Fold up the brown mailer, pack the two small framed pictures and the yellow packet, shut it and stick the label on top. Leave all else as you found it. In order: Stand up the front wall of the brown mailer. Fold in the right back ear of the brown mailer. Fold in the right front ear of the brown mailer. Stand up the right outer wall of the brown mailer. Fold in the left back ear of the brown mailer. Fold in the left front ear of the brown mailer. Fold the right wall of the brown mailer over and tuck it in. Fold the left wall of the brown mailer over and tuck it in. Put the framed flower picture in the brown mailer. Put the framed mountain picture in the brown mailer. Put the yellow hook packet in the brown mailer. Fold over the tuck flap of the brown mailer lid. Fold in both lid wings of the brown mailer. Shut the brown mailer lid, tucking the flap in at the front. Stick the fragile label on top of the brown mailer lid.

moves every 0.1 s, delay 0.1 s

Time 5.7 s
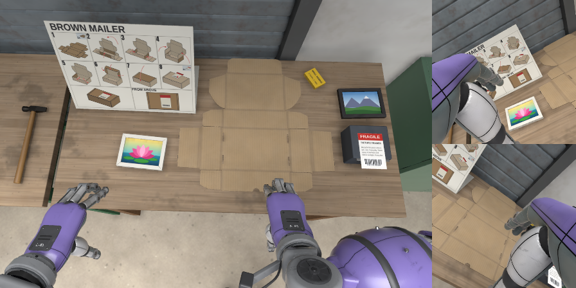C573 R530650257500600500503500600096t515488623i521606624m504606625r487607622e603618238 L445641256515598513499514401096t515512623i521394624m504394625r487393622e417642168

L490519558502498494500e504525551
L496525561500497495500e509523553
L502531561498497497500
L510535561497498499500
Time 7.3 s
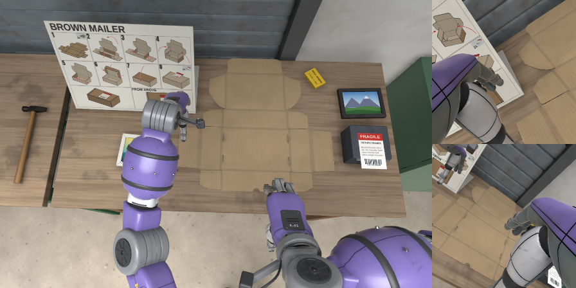C573 R530650257500600500503500600096t515488623i521606624m504606625r487607622e603618238 L480695328504599487499487401096t515512623i521394624m504394625r487393622e461667240

L513507503498501503500
L507503502499501502500
hold
hold
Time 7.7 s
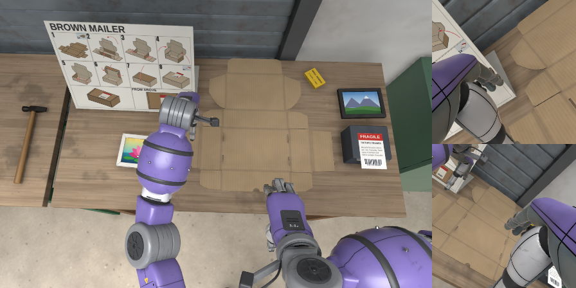C573 R530650257500600500503500600096t515488623i521606624m504606625r487607622e603618238 L485698329499599484497484401096t515512623i521394624m504394625r487393622e467667243

hold
hold
R498502498498500502500
R496505496495501504500
R493508493492502507500e502505502
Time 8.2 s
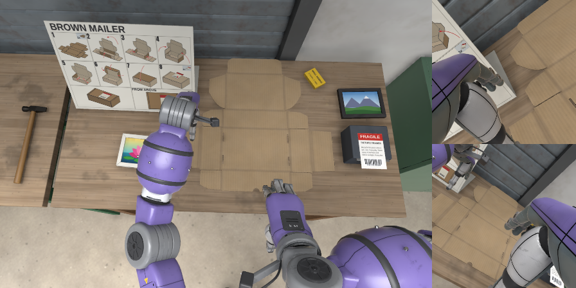C573 R529651256498600498503502600096t515488623i521606624m504606625r487607622e603618238 L485697329499599484497484401096t515512623i521394624m504394625r487393622e467667243

R490511489489503509500e502505502
R487512485485504512500e504508503
R485511481481505514500e505511504
R482511477477507516500e505512504
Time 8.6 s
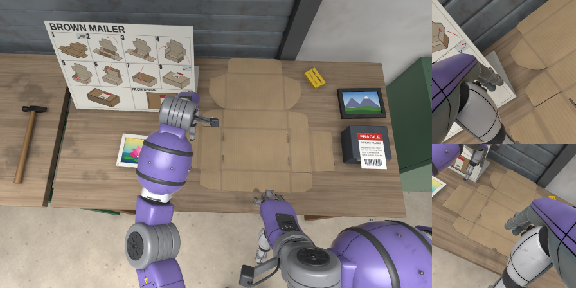C573 R523655250482596479506522597096t515488623i521606624m504606625r487607622e604621239 L485698329499599484497484401096t515512623i521394624m504394625r487393622e467667243

R480508474474509518500e506513504
R479503471469512519500e507517505
R478496470465515519500e506518505
R477490470459518519500e507521505
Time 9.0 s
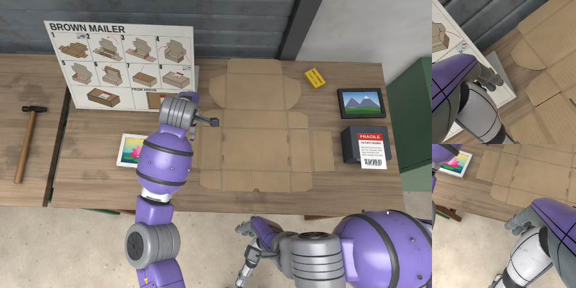C573 R513657236453572448509562578096t515488623i521606624m504606625r487607622e606627241 L485697329499599484497484401096t515512623i521394624m504394625r487393622e467667243

R478482473454520517500e508521504
R480473479450521515500e509523504
R482465487446523513500e510525503
R485460497441523511500e511527502 L500500500
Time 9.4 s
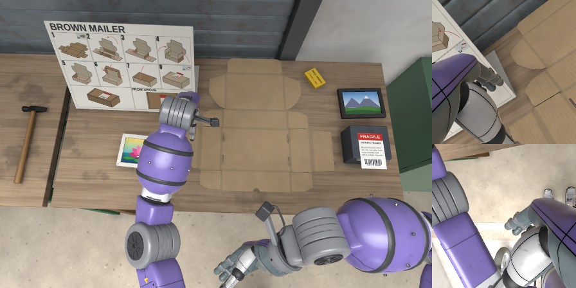C573 R503645225423513437504599515096t515488623i521606624m504606625r487607622e609636243 L485697329500599484497484401096t515512623i521394624m504394625r487393622e467667243

R489457510437522508500e508530502
R492456523433521507500e507530501
R495458535433518507500e506528500
R497462547433517510500e505530499
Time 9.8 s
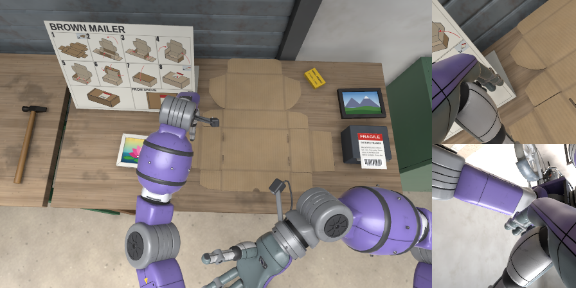C573 R497625233410461482484569429096t515488623i521606624m504606625r487607622e613647244 L485698329499599484497484401096t515512623i521394624m504394625r487393622e467667243

R500470558437517512500e502531499
R502483566442518511500e498530499
R504499571446519509500e496531498
R506515572449520505500e495530497
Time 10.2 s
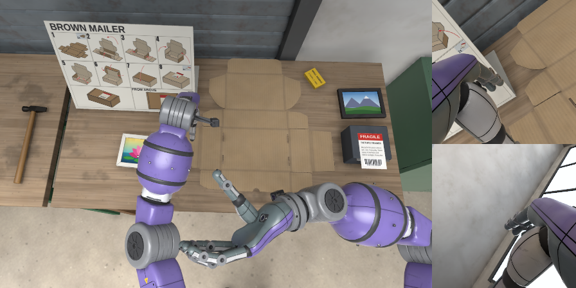C573 R498614261420461546457483411096t515488623i521606624m504606625r487607622e614659243 L485698329499599484497484401096t515512623i521394624m504394625r487393622e467667243

R507532566453518500500e493527497
R509547561455518496500e493525497
R513560558455517491500e495523496
R522565561456518490500
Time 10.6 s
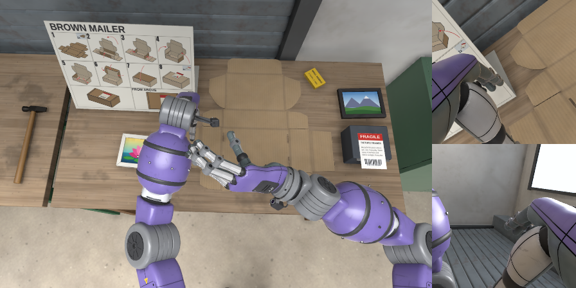C573 R502632291438510578437435457096t515488623i521606624m504606625r487607622e612670242 L485698329499599484497484401096t515512623i521394624m504394625r487393622e467667243

R535570567456522489500
R553569571456528489500
R566561563458531492500e503486503
R572552551461532495500e505483502
